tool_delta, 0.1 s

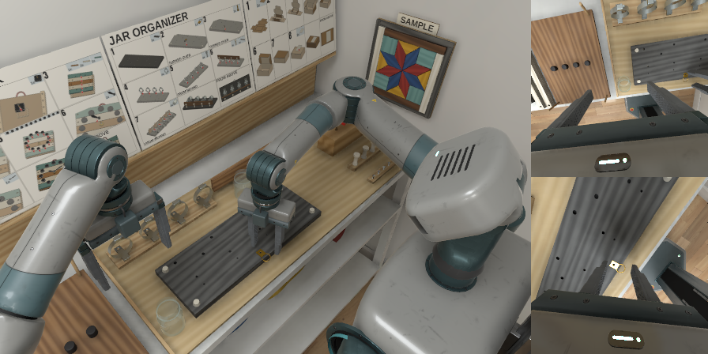R 1 820 624, 0 100 0, 92 0 -39, 55. L -256 649 455, 0 100 0, 71 0 70, 128. Base. Camera 887, 0 68 73, 100 0 0

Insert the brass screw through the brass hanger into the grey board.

R546522490500500488500 L500500500500500500500 B500500500
